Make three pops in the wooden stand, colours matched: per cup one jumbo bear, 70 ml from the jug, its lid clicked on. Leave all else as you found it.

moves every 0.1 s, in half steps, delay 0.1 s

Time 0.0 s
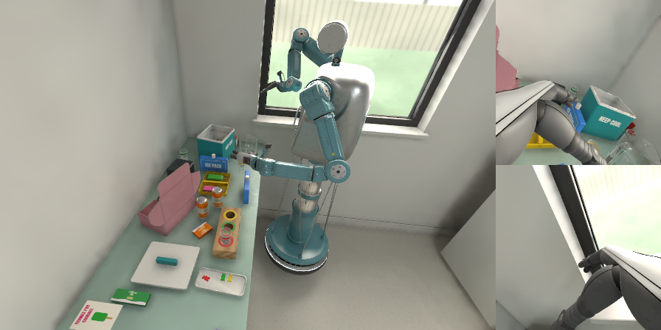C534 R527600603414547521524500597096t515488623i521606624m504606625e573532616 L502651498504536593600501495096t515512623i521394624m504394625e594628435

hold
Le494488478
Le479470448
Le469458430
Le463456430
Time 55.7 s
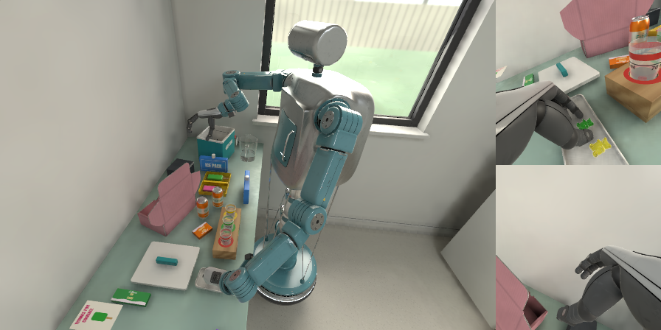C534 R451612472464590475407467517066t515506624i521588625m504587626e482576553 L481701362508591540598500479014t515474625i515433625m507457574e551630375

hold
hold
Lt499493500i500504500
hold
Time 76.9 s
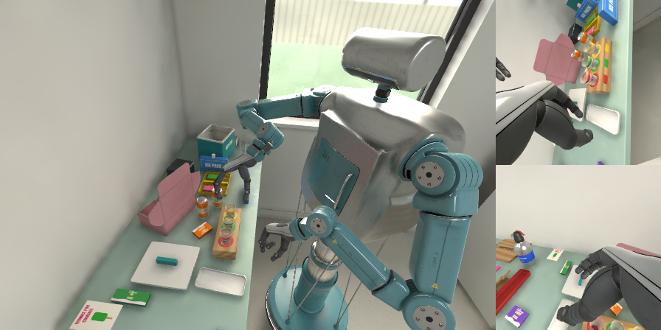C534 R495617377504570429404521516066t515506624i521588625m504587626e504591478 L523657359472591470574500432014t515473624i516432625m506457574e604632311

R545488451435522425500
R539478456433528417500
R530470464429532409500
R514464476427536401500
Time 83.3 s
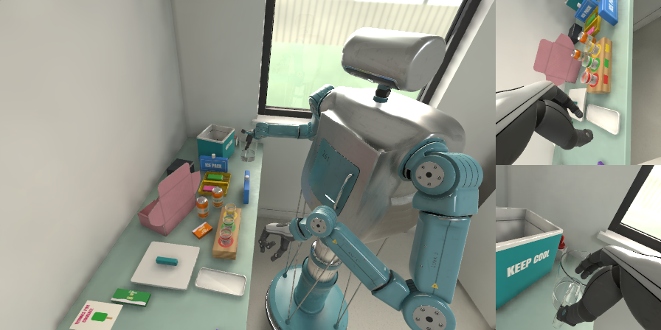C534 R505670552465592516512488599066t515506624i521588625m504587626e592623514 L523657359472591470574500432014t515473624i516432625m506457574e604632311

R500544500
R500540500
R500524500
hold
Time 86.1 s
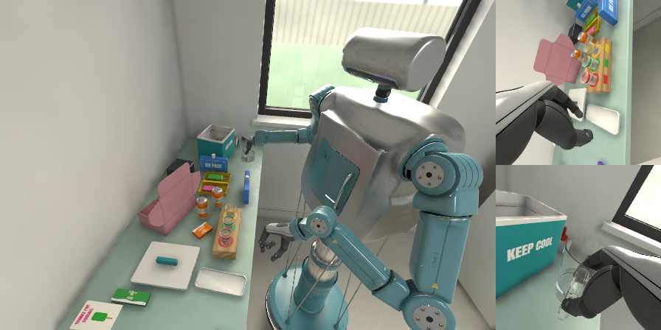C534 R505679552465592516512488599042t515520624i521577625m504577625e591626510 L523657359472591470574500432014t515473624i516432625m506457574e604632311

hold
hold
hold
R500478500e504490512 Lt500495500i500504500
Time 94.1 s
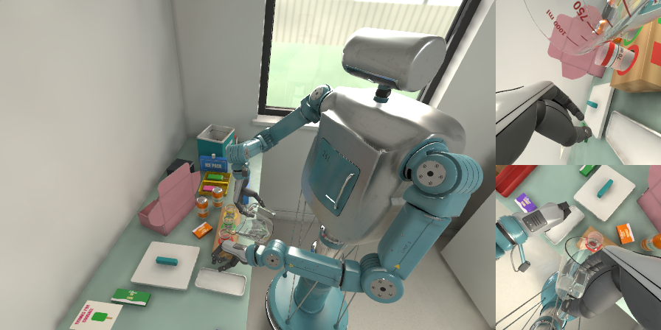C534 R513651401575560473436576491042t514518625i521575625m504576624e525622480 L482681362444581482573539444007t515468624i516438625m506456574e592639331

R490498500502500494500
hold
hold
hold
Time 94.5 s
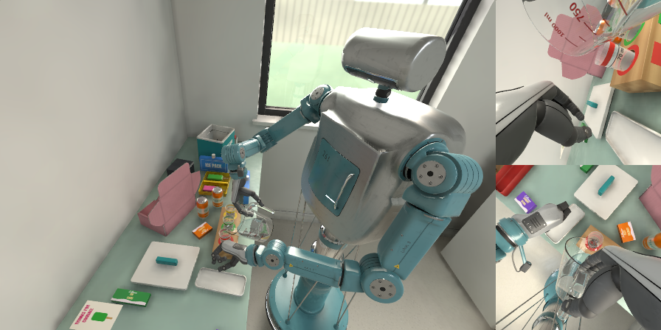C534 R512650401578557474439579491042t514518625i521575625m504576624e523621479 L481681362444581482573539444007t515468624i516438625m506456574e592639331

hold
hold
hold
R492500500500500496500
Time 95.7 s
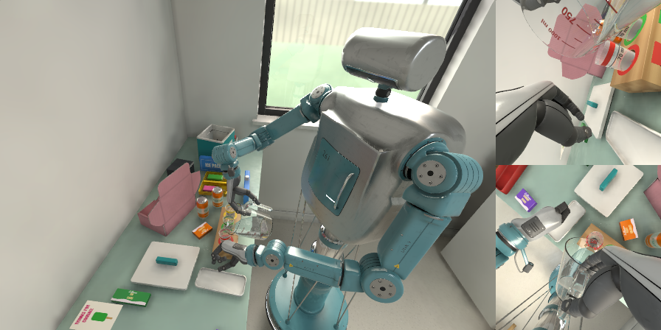C534 R509648400583549475448585492042t514518625i521575625m504576624e519617476 L481681362444581482573539444007t515468624i516438625m506456574e592639332

R490500500
R492500500502500496500
hold
R494502500t504531491
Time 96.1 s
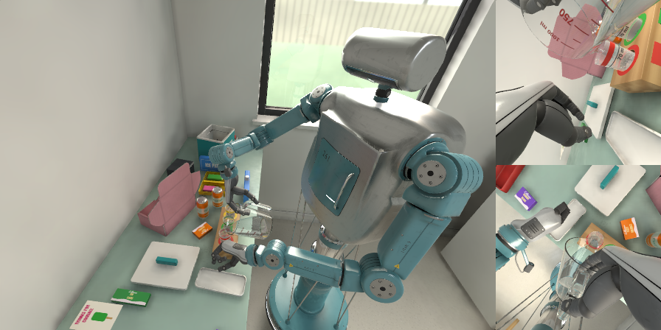C534 R508647400585547475450586493042t514518625i521575625m504576624e518616475 L481681362444581482573539444007t515468624i516438625m506456574e592639332

R494502502500502498500
hold
hold
hold
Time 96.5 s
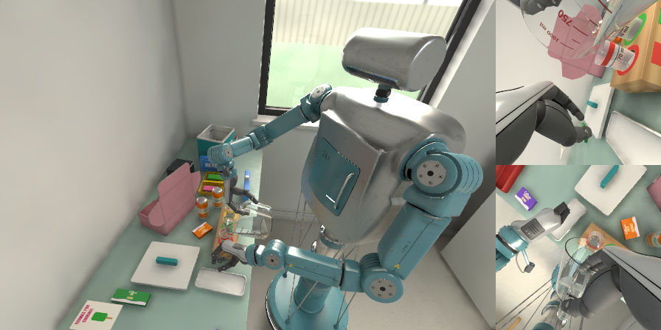C534 R508647400585546475451587492042t515518625i521575625m504576624e518616475 L481681362444581482573539444007t515468624i516438625m506456574e592639332

Rt504530492
hold
R496502502502500500500
hold
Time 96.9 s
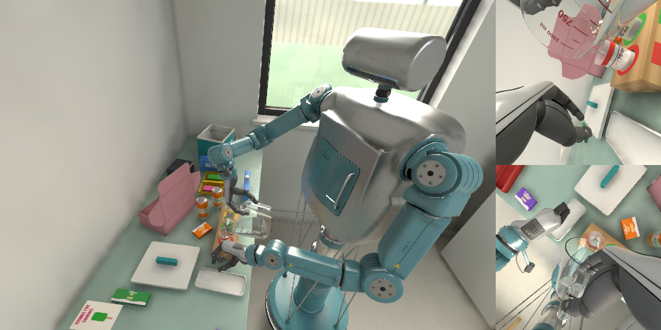C534 R508647400585546475451587493042t515518625i521575625m504576624e518616475 L481681362444581482573539444007t515468624i516438625m506456574e592639331

R496502500
hold
hold
hold
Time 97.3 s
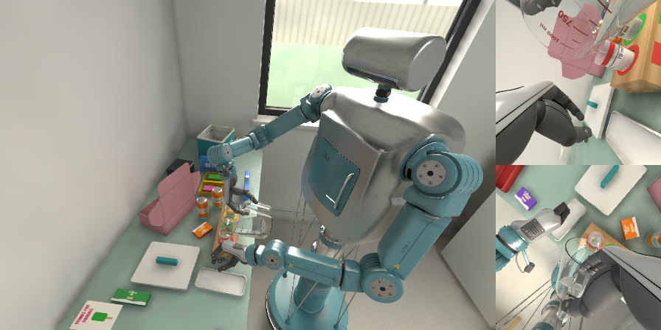C534 R508647400585546475451587493042t515518625i521575625m504576624e518616475 L481681362444581482573539444007t515468624i516438625m506456574e592639331

hold
hold
hold
R498504502
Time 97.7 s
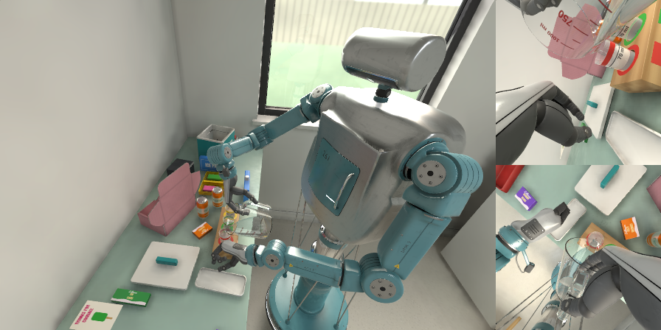C534 R508647400585546475451587493042t515518625i521575625m504576624e518616475 L481681362444581482573539444007t515468624i516438625m506456574e592639331

R500504502500500504500
R504506504500500506500
R508508504500500510500
R510510504500502510500
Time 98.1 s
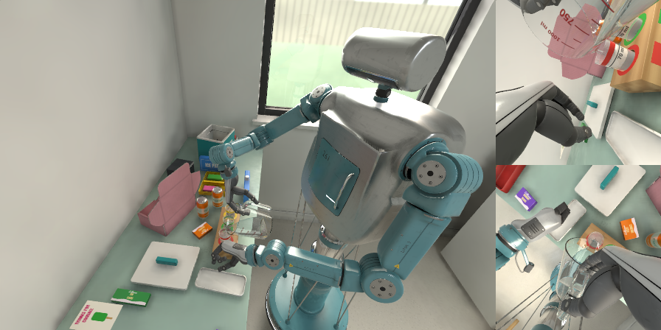C534 R508648400584548475449586492042t515518625i521575625m504576624e518616476 L481681362444581482573539444007t515468624i516438625m506456574e592639331

R510510502500502510500
R506508502500500508500
hold
hold
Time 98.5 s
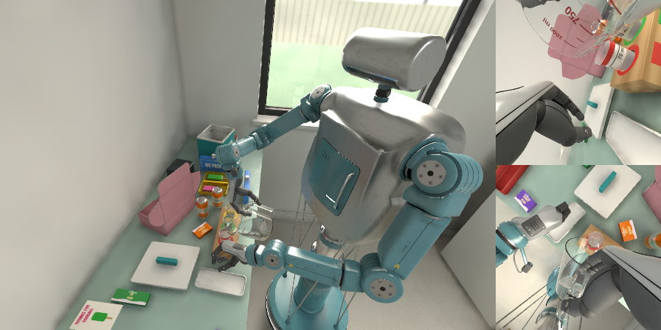C534 R511649400581553475443582492042t515518625i521575625m504576624e520617478 L481681362444581482573539444007t515468624i516438625m506456574e592639331

hold
hold
hold
hold
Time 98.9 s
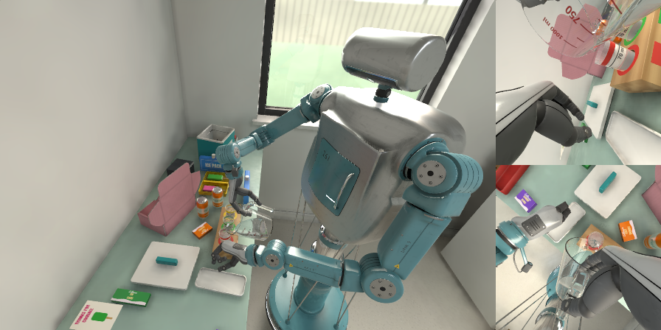C534 R511649400581553475444582492042t515518625i521575625m504575624e520617478 L481681362444581482573539444007t515468624i516438625m506456574e592639331

hold
hold
hold
hold
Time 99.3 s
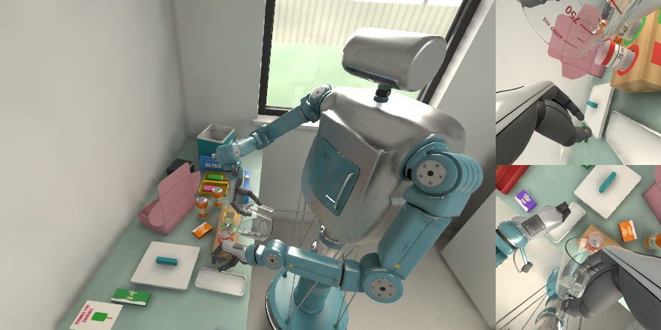C534 R511649400581553475444582492042t515518625i521575625m504575624e520617478 L481681362444581482573539444007t515468624i516438625m506456574e592639331

hold
hold
hold
hold
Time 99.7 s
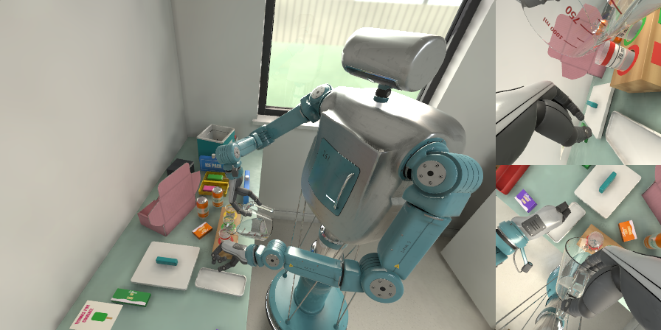C534 R511649400581553475444582492042t515518625i521575625m504575624e520617478 L481681362444581482573539444007t515468624i516438625m506456574e592639332

hold
Rt503531491m500492498
hold
hold
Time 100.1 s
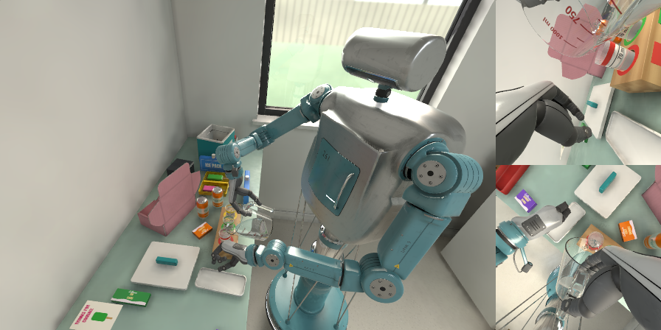C534 R511649400581553475444582492042t515518625i521575625m504576624e520617478 L481681362444581482573539444007t515468624i516438625m506456574e592639332

hold
hold
hold
hold
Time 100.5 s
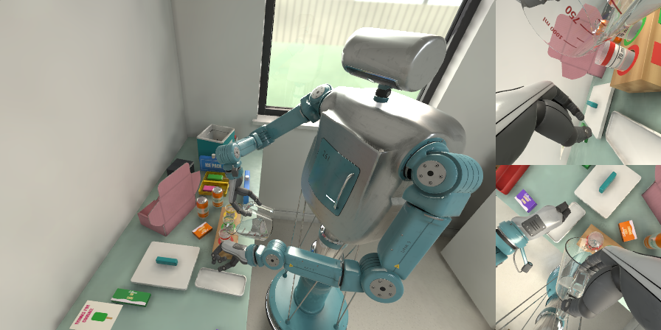C534 R511649400581553475444582492042t515518625i521575625m504576624e520617478 L481681362444581482573539444007t515468624i516438625m506456574e592639332

hold
hold
hold
hold
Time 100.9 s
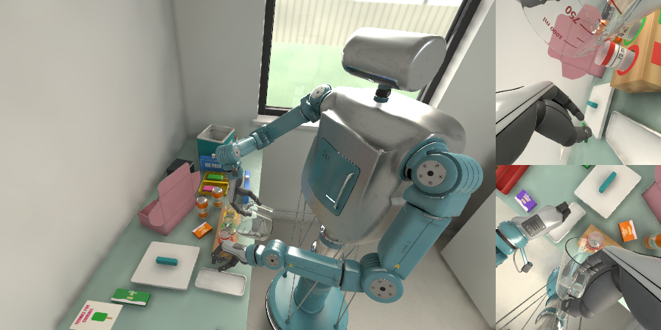C534 R511649400581553475444582492042t515518625i521575625m504576624e520617478 L481681362444581482573539444007t515468624i516438625m506456574e592639331

hold
hold
hold
hold
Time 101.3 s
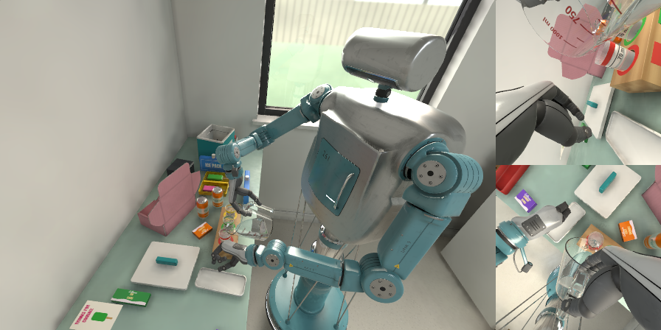C534 R511649400581553475444582492042t515518625i521575625m504576624e520617478 L481681362444581482573539444007t515468624i516438625m506456574e592639331

hold
hold
hold
hold
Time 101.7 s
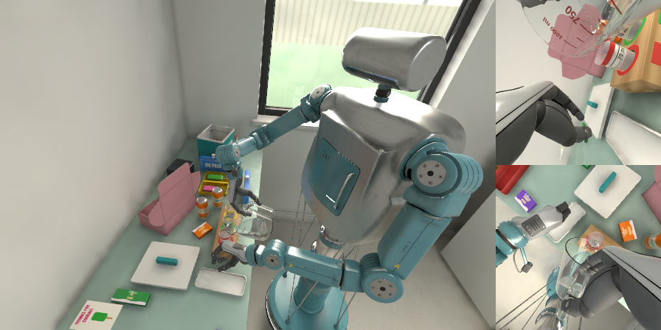C534 R511649400581553475444582492042t515518625i521575625m504576624e520617478 L481681362444581482573539444007t515468624i516438625m506456574e592639331

hold
hold
hold
hold
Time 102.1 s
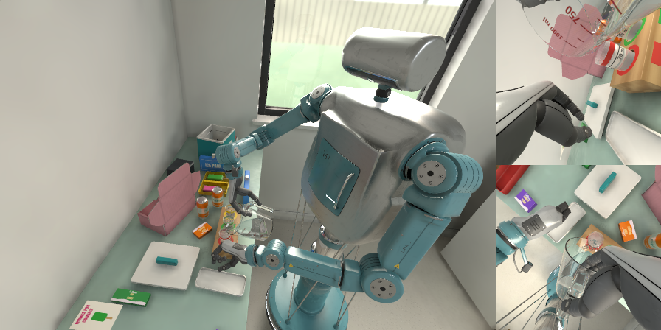C534 R511649400581553475444582492042t515518625i521575625m504576624e520617478 L481681362444581482573539444007t515468624i516438625m506456574e592639331

hold
hold
hold
hold
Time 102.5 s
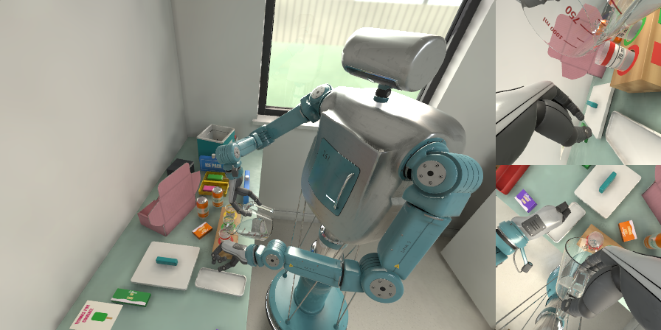C534 R511649400581553475444582492042t515518625i521575625m504576624e520617478 L481681362444581482573539444007t515468624i516438625m506456574e592639331

hold
R496502502
R496502502500502498500
R492500502500502496500
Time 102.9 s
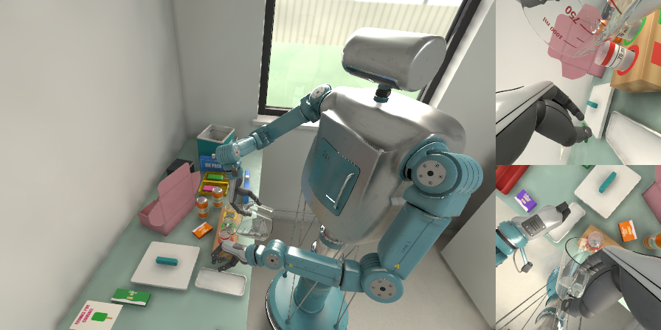C534 R510649400581553475444582492042t515518625i521575625m504576624e520617478 L481681362444581482573539444007t515468624i516438625m506456574e592639331

R492500500502500496500
R490498500502500494500
R490498500502500494500
R488498500502500494500
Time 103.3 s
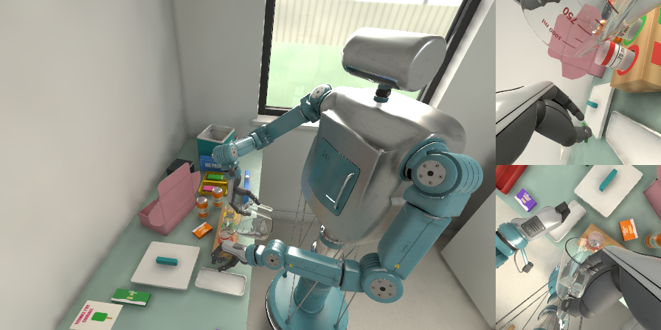C534 R509648400583550474447584492042t515518625i521575625m504576624e519617477 L481681362444581482573539444007t515468624i516438625m506456574e592639332

R488498500502500494500
R490500500502500494500
R490500500502500494500
R492500500
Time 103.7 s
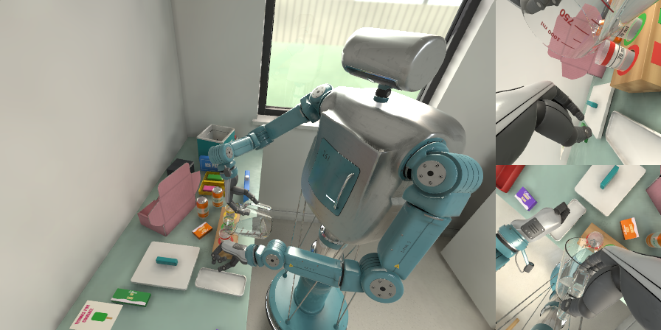C534 R508647400585546475451587493042t515518625i521575625m504576624e518616475 L481681362444581482573539444007t515468624i516438625m506456574e592639332

R492502500502502498500
hold
R496502502
R496502502500500500500
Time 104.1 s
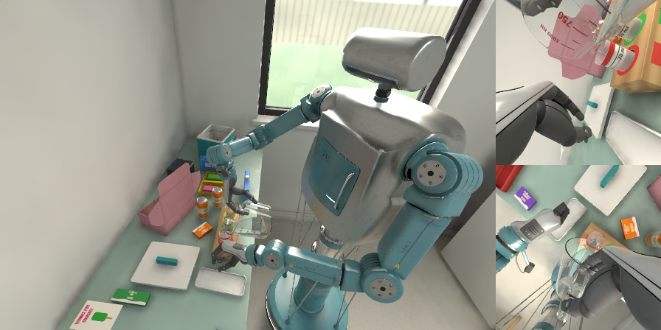C534 R507647400586545475452587493042t515518625i521575625m504576624e517615474 L482681362444581482573539444007t515468624i516438625m506456574e592639332

hold
hold
hold
hold
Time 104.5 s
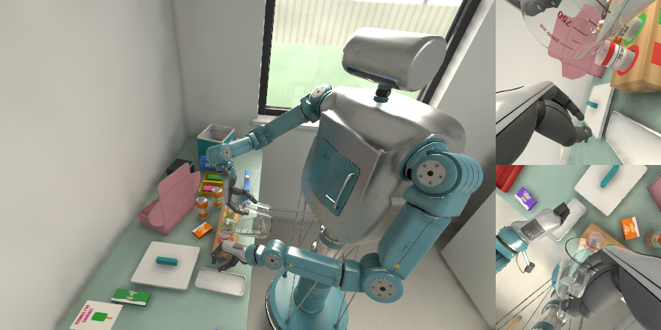C534 R507647400586545475452587493042t515519625i521575625m504576624e517615474 L481681362444581482573539444007t515468624i516438625m506456574e592639332

R498504502
R502506502500500502500
R506506502500500506500
R508508504500500510500
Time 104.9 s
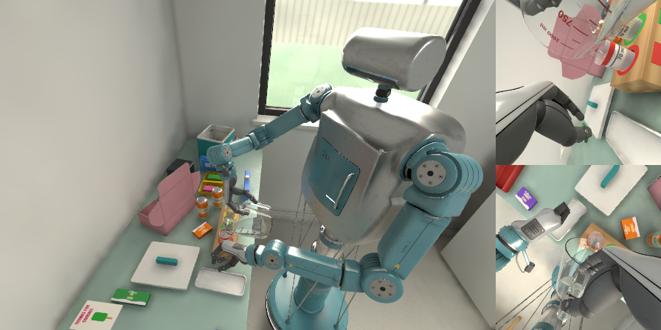C534 R508647400585546475451587492042t515518625i521575625m504576624e518616475 L481681362444581482573539444007t515468624i516438625m506456574e592639331

R510508504500502512500
R510508504500502510500
R506508502500500508500
hold
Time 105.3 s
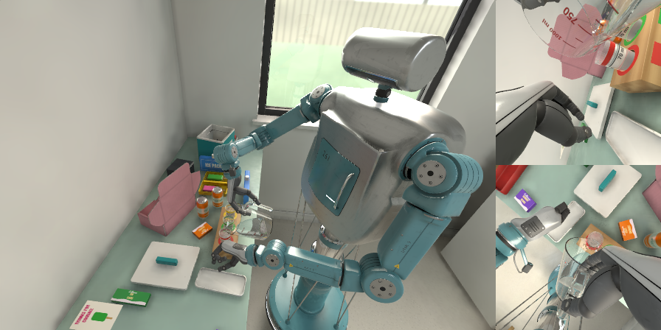C534 R510649400581552474445583492042t515519625i521575625m504576624e520617478 L481681362444581482573539444007t515468624i516438625m506456574e592639331

hold
hold
hold
hold
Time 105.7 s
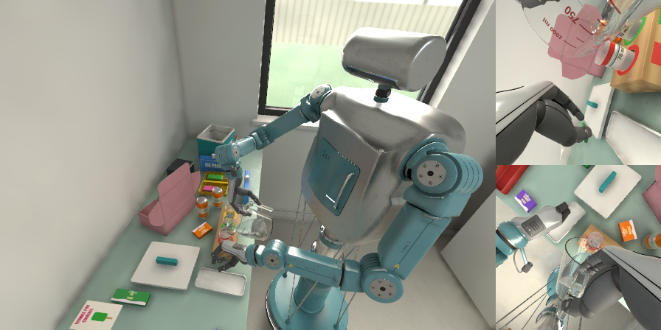C534 R510649400581553475444583492042t515519625i521575625m504576624e520617478 L481681362444581482573539444007t515468624i516438625m506456574e592639331

hold
hold
hold
hold
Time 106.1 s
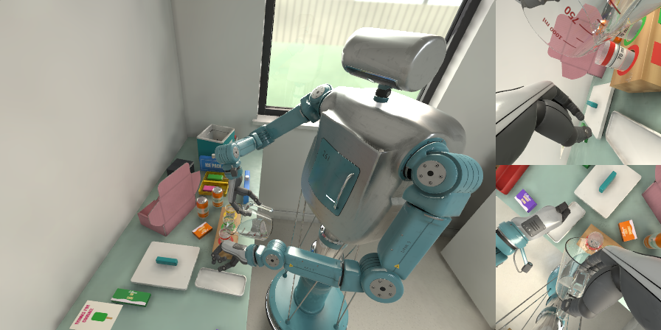C534 R510649400581553475444583492042t515519625i521575625m504576624e520617478 L481681362444581482573539444007t515468624i516438625m506456574e592639331

hold
hold
hold
hold
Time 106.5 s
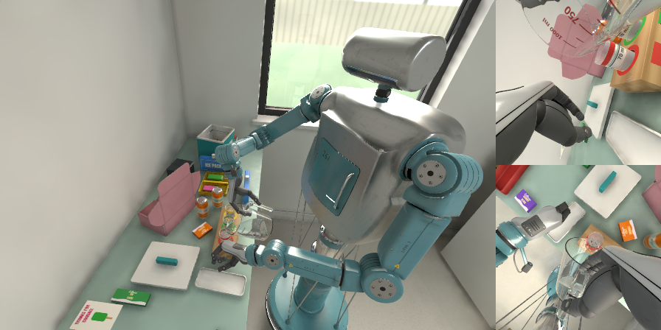C534 R510649400581553475444583492042t515519625i521575625m504576624e520617478 L481681362444581482573539444007t515468624i516438625m506456574e592639332

hold
hold
hold
hold
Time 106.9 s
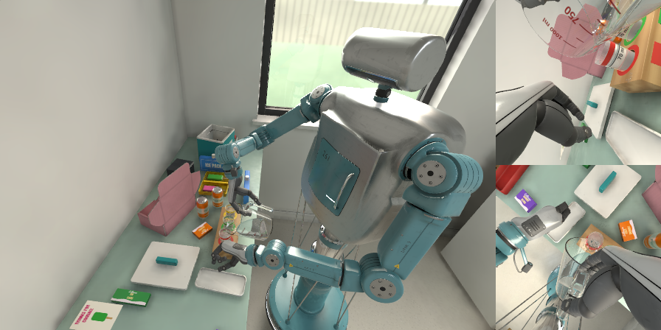C534 R510649400581553475444583492042t515519625i521575625m504576624e520617478 L481681362444581482573539444007t515468624i516438625m506456574e592639332

hold
hold
hold
hold
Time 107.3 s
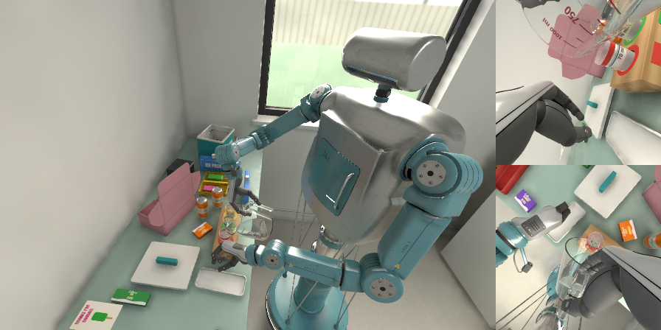C534 R510649400581553475444583492042t515519625i521575625m504576624e520617478 L481681362444581482573539444007t515468624i516438625m506456574e592639332

hold
hold
hold
hold
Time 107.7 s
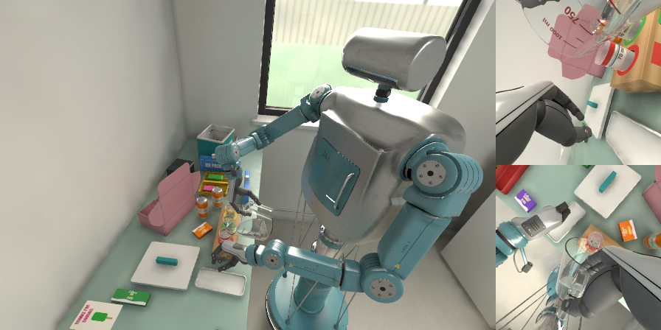C534 R510649400581553475444583492042t515519625i521575625m504576624e520617478 L481681362444581482573539444007t515468624i516438625m506456574e592639331

hold
hold
R504506502500500506500
R512508504498500512500
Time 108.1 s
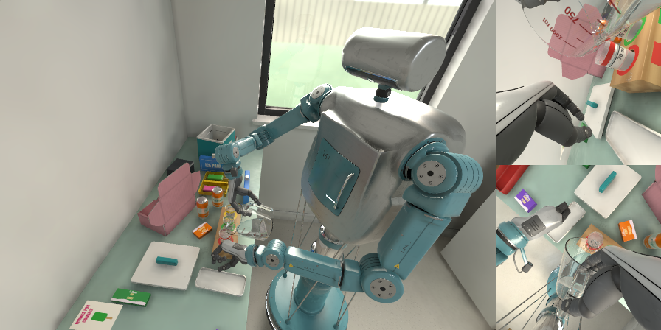C534 R510649400581553475444582492042t515519625i521575625m504576624e520617478 L481681362444581482573539444007t515468624i516438625m506456574e592639331

R518508506496502518500
R522504506496502522500 L498500504500502500500
R522490512498500520500 L490500526498508498500
R518476520498500514500 L479500550496514496500
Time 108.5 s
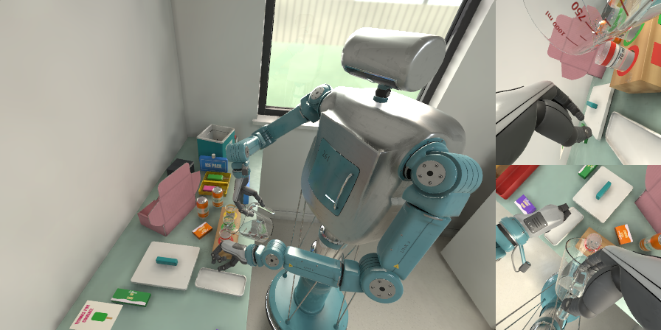C534 R514650401573563473433574491042t515520624i521577625m504577625e522619482 L481681363444581483573539443007t515468624i516438625m506456574e591639331

R510480538 L467500576494520494500
R505492554500500502500 L463502590494524492500
R503498562 L467500580494522492500
R503500560 L477500558496516494500
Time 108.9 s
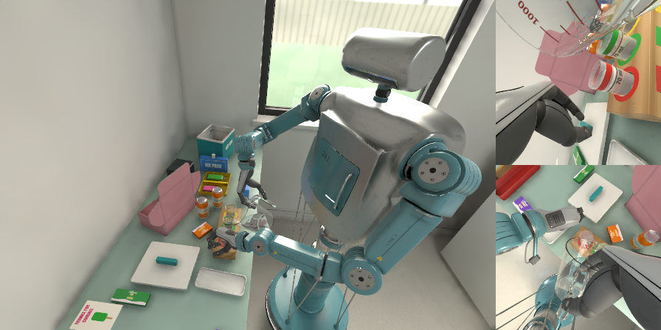C534 R516648410570566472430570491042t515520624i521577625m504577625e525617491 L474682379445583487565533432007t515468624i516438625m506456574e580635334

R503508546500498498500 L488500530
R500520530 L496500510500504500500
R498526514500500498500
R496522504502500496500
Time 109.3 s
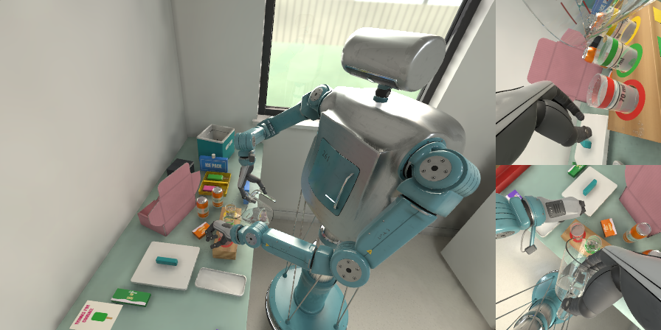C534 R516651418571565473430571490042t515520624i521577625m504577625e529616500 L472682385446583489562531428007t515468624i516438625m506456574e573632337

R490508500502500490500
R484496498502500484500
R480490498504500482500
R478490496504500482500
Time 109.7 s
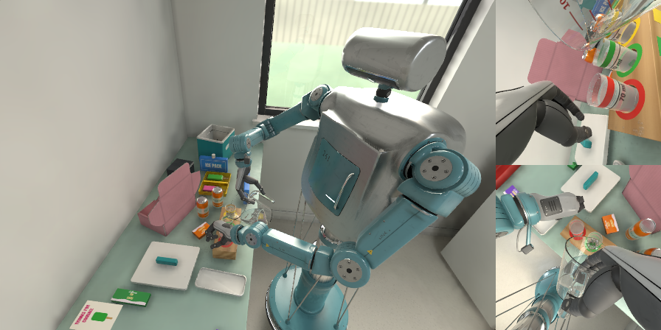C534 R515651418575560473436576491042t515519624i521576625m504577624e528616499 L472682385446583489562531428007t515468624i516438625m506456574e572632336

R482492496504500484500
R486494498502500486500
R488496500502500490500
R490498500
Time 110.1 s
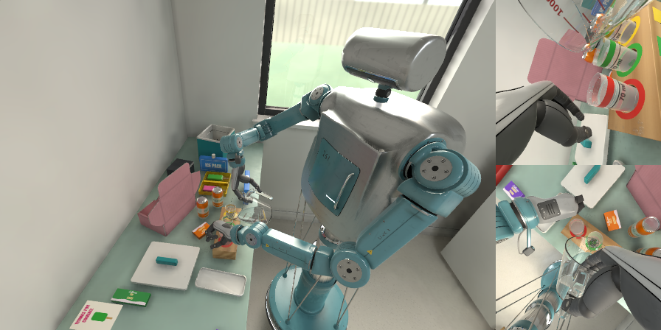C534 R511649418581553474444582492042t515519624i521576625m504577624e524615494 L472682385446583489562531428007t515468624i516438625m506456574e572632336

R496500500502500496500
hold
hold
R498502498500500498500
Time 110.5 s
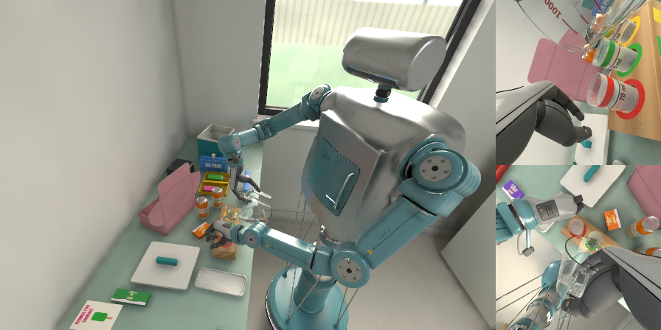C534 R511649418582552475445583492042t514519624i521576625m504577624e524615494 L472682385446583489562531428007t515468624i516438625m506456574e572632336

hold
hold
L498500502
hold
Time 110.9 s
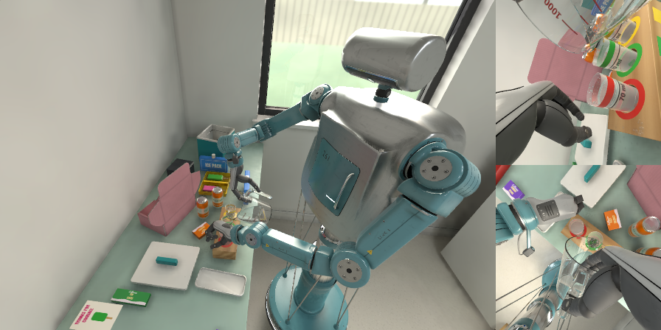C534 R511649418582552475445583492042t515519624i521576625m504577624e524615493 L472682385446583489562531428007t515468624i516438625m506456574e572632336

hold
hold
hold
hold
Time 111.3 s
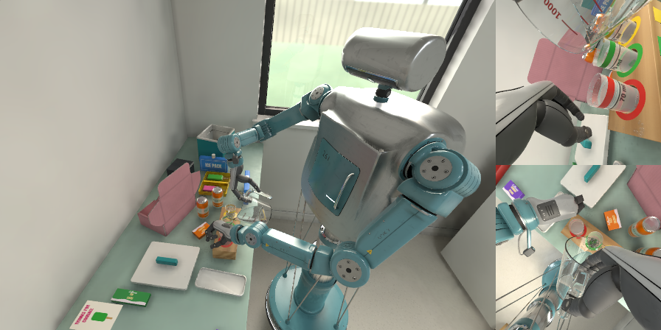C534 R511649418582552475445583492042t515519624i521576625m504577624e524615493 L472682385446583489562531428007t515468624i516438625m506456574e572632337

R494500500500500494500
R488496498502500490500
R484496498502500488500
R486496498502500488500
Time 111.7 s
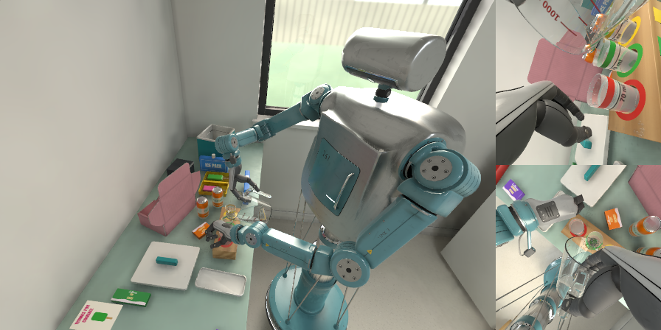C534 R510648418584549475448585493042t515519624i521576625m504577624e523615492 L472682385446583489562531428007t515468624i516438625m506456574e572632337

R488496498502500488500e486490488
R488496498502500490500e484486490
R486498498502500490500e484486492
R488498498502500490500e486488492
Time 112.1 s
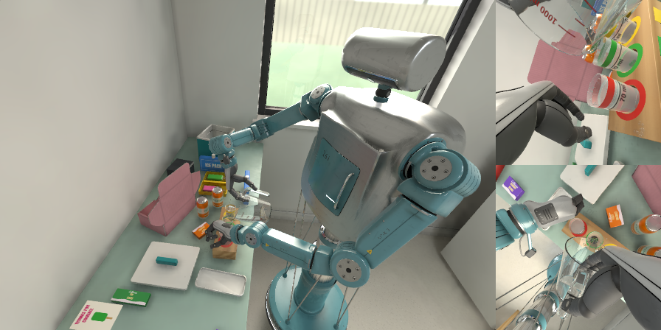C534 R507646417587543475454589493042t515519624i521576625m504577624e520613490 L472682385446583489562531428007t515468624i516438625m506456574e572632337

R490498498502500492500e490492492
R490500498502500494500
R492500500500500494500
R492500500
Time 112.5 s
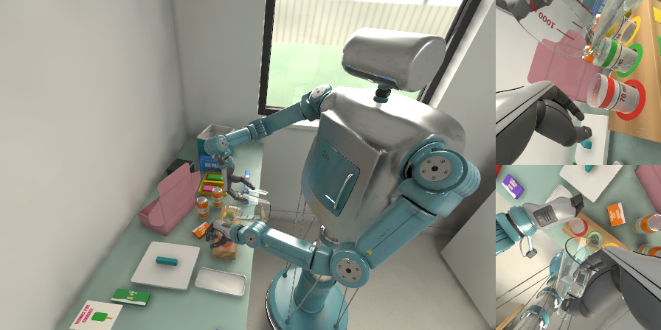C534 R506646417589539476459591494042t515519624i521576625m504576624e518611488 L472682385446583489562531428007t515468624i516438625m506456574e572632337

R494500500502500498500
R496502500502500498500e494490500
R498502500
hold
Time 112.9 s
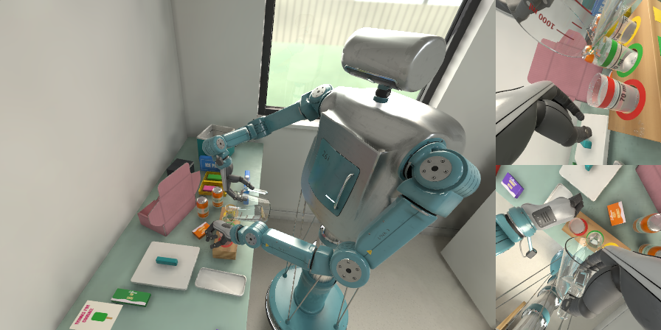C534 R505646417590537476461592495042t515519624i521576625m504577624e517610487 L472682385446583489562531428007t515468624i516438625m506456574e572632336

hold
hold
R500502500500500502500
R502502500
